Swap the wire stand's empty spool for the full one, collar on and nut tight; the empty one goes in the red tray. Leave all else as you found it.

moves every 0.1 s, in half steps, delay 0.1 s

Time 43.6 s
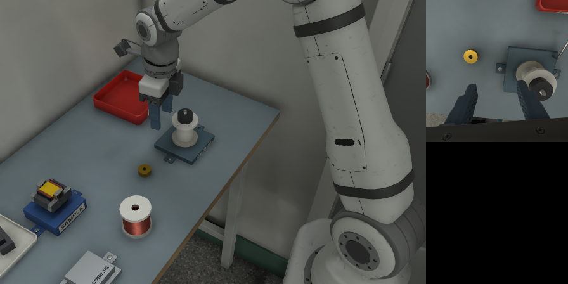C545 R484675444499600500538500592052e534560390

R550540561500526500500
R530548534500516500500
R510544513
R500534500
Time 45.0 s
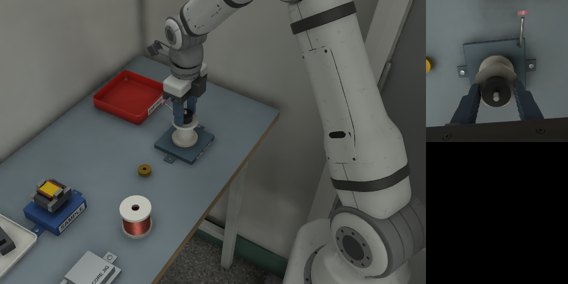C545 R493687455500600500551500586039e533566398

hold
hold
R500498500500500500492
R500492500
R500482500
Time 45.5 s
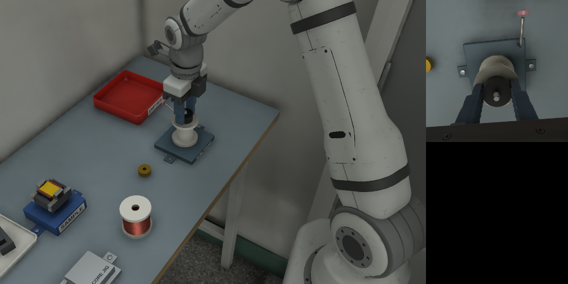C545 R493686455500600500551500586035e533565398

R502466499
R502450499
R500448500
R500460500
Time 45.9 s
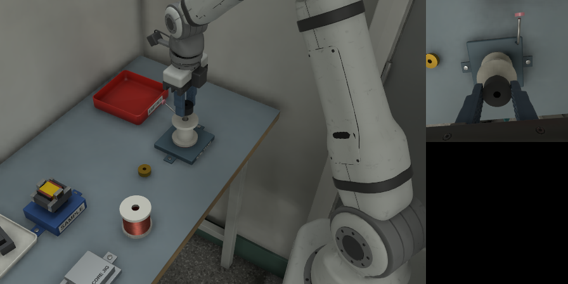C545 R493677455500600500551500586035e536562394

R498472478
R493476441
R491482407
R490494394
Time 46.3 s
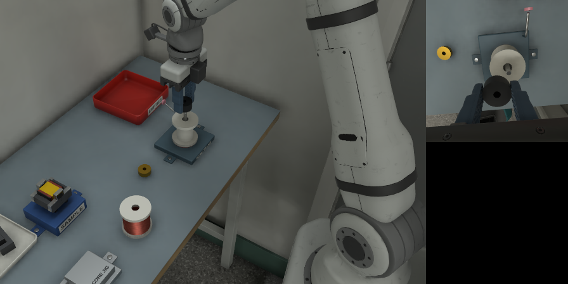C545 R492673447500600500551500586035e538559390

R491520400
R491548412
R492574432
R497592455
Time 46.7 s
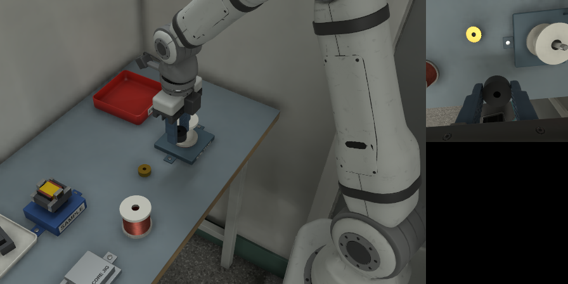C545 R490679427500600500551500586035e538555380

R499596475
R499588487
R499570494
R502550499
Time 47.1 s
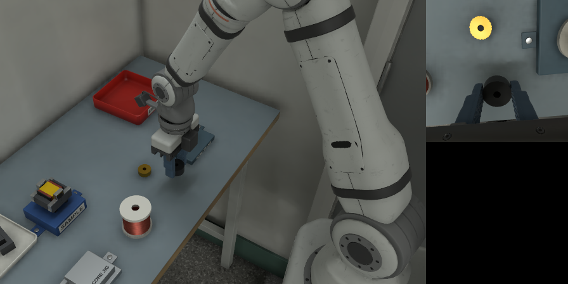C545 R489700422500600500551500586035e526563387

R501532502
R500522500
R500514500
hold
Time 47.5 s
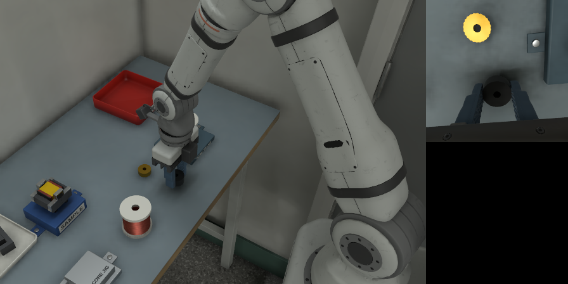C545 R489705422500600500551500586035e524566390

hold
R500500500500500500517
hold
hold
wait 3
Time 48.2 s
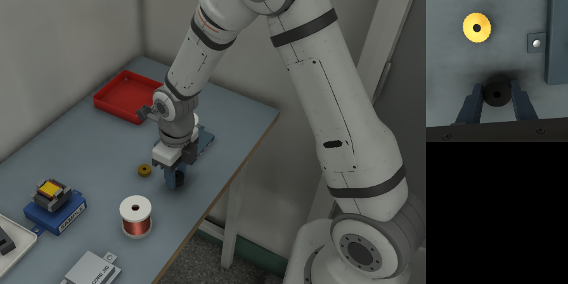C545 R489705422500600500551500586035e524566390

hold
hold
hold
hold
R500492500
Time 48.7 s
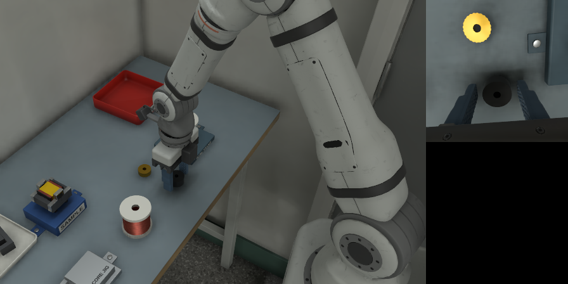C545 R489705422500600500551500586052e524566390

R500482500
R500472500
R501462502500500500530
R501432506501500502500
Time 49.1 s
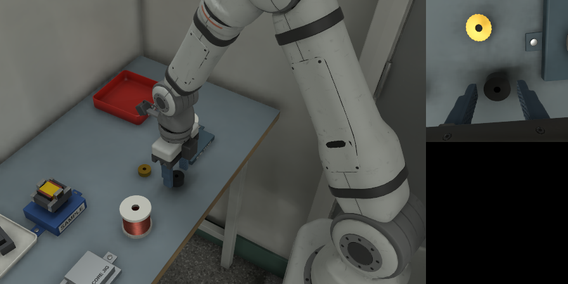C545 R489700422500600500551500586052e526563387

R502402515
R505390539501500502500
R506402569501500502500
R509438600
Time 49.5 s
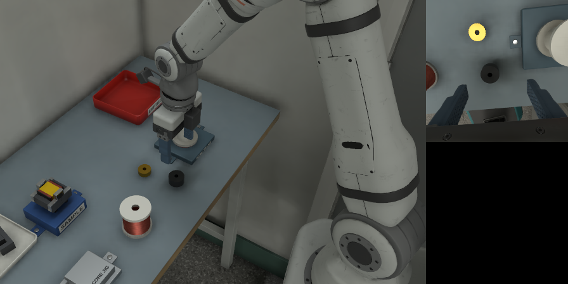C545 R490681428498600501551500586082e535556381

R510480618501500502500
R511528615
R510560594503500501500
R506574552
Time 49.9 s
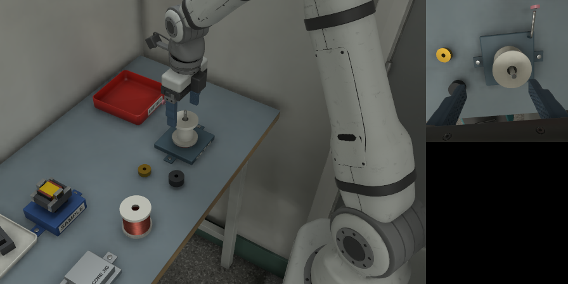C545 R493682452497600501551500586082e536562394

R501572518
R500554500
R499534498
hold
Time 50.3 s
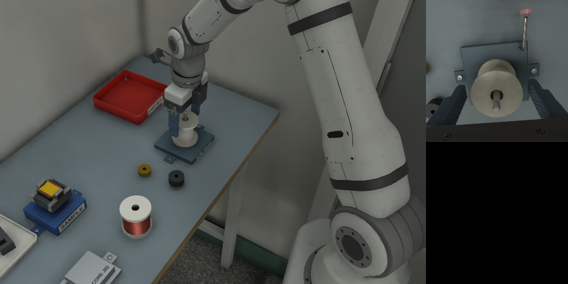C545 R493693455497600502551500586082e532568401

R500504500
hold
hold
R500500500500500500474
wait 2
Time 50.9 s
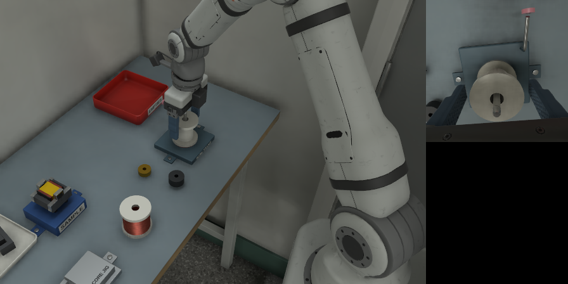C545 R493694455497600502551500586082e532568401

hold
hold
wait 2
R500500500500500500493
R500492500
